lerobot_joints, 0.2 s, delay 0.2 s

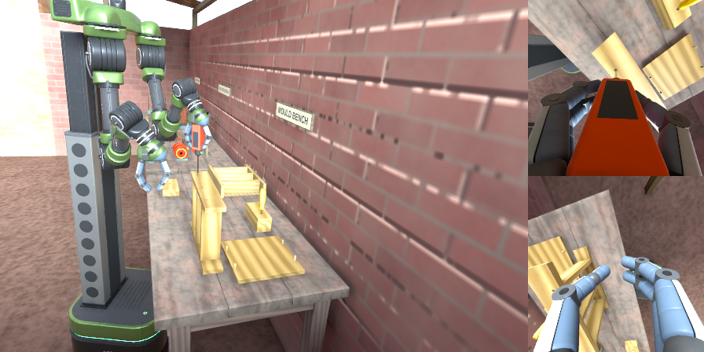R joints 56 2 131 37 -104 129, 347 -503 341, 6 -11 -99, -98 -19 -4, 16, tips 0 -17 146, 12 16 147, -12 16 147. L joints -53 23 115 -20 -101 -160, 411 -156 404, 1 1 -100, 92 -38 1, 35, tips 0 26 144, 12 -26 146, -12 -26 146. Torso joints 749. Base. Camera 720 -1508 745, -2 95 -31, 100 5 8
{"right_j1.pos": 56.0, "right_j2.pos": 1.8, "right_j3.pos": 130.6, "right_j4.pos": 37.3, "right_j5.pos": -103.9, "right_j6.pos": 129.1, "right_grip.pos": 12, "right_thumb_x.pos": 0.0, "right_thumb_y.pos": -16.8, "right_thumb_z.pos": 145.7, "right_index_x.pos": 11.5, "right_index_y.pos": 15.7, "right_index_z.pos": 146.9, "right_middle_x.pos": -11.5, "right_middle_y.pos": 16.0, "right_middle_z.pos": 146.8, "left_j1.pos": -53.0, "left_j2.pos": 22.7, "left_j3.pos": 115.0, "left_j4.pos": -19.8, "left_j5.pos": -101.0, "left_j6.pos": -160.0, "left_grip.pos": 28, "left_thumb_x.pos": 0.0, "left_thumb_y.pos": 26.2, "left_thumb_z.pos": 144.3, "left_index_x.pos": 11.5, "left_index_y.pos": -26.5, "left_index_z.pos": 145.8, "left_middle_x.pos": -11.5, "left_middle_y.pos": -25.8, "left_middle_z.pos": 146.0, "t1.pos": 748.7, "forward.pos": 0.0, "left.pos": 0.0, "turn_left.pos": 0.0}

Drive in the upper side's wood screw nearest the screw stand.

{"right_j1.pos": 55.9, "right_j2.pos": 1.9, "right_j3.pos": 130.5, "right_j4.pos": 37.2, "right_j5.pos": -103.9, "right_j6.pos": 129.2, "right_grip.pos": 13, "right_thumb_x.pos": 0.0, "right_thumb_y.pos": -17.1, "right_thumb_z.pos": 145.8, "right_index_x.pos": 11.5, "right_index_y.pos": 15.1, "right_index_z.pos": 146.9, "right_middle_x.pos": -11.5, "right_middle_y.pos": 16.4, "right_middle_z.pos": 146.9, "left_j1.pos": -52.8, "left_j2.pos": 21.5, "left_j3.pos": 114.2, "left_j4.pos": -19.2, "left_j5.pos": -99.2, "left_j6.pos": -159.7, "left_grip.pos": 16, "left_thumb_x.pos": 0.0, "left_thumb_y.pos": -7.2, "left_thumb_z.pos": 128.6, "left_index_x.pos": 11.5, "left_index_y.pos": 0.2, "left_index_z.pos": 136.8, "left_middle_x.pos": -11.5, "left_middle_y.pos": 1.8, "left_middle_z.pos": 135.6, "t1.pos": 747.9, "forward.pos": 0.1, "left.pos": 0.1, "turn_left.pos": 0.0}
